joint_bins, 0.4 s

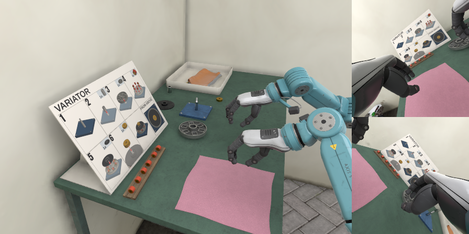R joints 78 24 -38 85 29 -74 22, 737 -182 126, 32 -2 -95, 93 20 30, 25, tips 15 27 124, 21 66 125, 4 67 125. L joints 79 1 -47 85 5 -92 58, 692 12 125, 32 -8 -95, -94 -19 -30, 24, tips 15 -27 124, 21 -67 125, 4 -66 125. Torso joints 159. Base. Camera 667 564 565, 32 -80 -50, -93 -36 0

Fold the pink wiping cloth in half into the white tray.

122 127 126 142 122 113 142 181 128 109 128 128 146 128 128 146 128 121 137 129 143 135 122 121 175 128 146 128 128 110 128 128 110 128 128 128 128 128
